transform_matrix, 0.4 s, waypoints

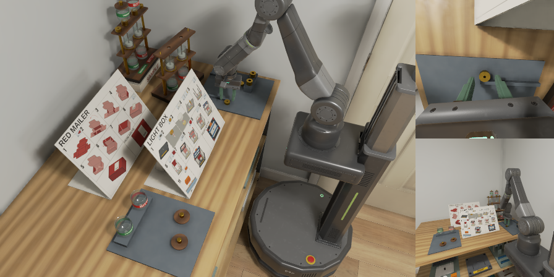R 489 -122 51, 0 0 -100, 99 13 0, 44. Base. Camera 162 1042 1165, 22 -61 -76, -94 -34 0
matrix: -0.132 0.991 0.002 0.489 0.991 0.132 0.002 -0.122 0.002 0.002 -1.000 0.051; gripper: 0.044
base: 0.000 0.000 0.000

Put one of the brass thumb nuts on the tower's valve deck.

matrix: -0.131 0.991 0.002 0.489 0.991 0.131 0.002 -0.122 0.001 0.002 -1.000 0.024
